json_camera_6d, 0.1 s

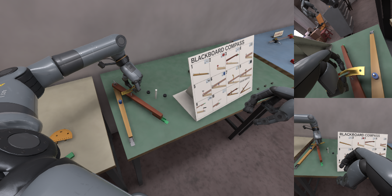R 308 48 393, -50 60 62, -8 -75 65, 25, tips 16 26 124, 25 67 125, 6 68 125, -13 40 66. L -70 -45 697, -1 64 77, -84 -42 33, 6, tips 17 -29 108, 25 -59 109, 6 -45 64, -14 -42 56. Base. Head 25 49. Camera 569, 0 -66 -75
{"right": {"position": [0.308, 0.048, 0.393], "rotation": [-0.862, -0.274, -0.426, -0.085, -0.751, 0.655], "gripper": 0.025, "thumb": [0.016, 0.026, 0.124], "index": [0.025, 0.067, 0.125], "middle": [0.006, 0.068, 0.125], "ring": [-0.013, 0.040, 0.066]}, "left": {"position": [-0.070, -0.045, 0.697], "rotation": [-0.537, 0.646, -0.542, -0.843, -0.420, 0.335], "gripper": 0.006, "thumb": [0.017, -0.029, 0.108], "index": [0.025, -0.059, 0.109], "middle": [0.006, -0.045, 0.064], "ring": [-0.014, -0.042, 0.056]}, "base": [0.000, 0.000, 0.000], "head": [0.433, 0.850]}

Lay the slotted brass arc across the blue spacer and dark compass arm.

{"right": {"position": [0.308, 0.048, 0.393], "rotation": [-0.862, -0.274, -0.426, -0.085, -0.751, 0.655], "gripper": 0.025, "thumb": [0.016, 0.026, 0.124], "index": [0.026, 0.067, 0.125], "middle": [0.006, 0.068, 0.125], "ring": [-0.013, 0.041, 0.066]}, "left": {"position": [-0.071, -0.040, 0.697], "rotation": [-0.584, 0.622, -0.522, -0.812, -0.456, 0.366], "gripper": 0.000, "thumb": [0.018, -0.035, 0.105], "index": [0.024, -0.054, 0.106], "middle": [0.006, -0.045, 0.064], "ring": [-0.013, -0.042, 0.057]}, "base": [0.000, 0.000, 0.000], "head": [0.432, 0.850]}
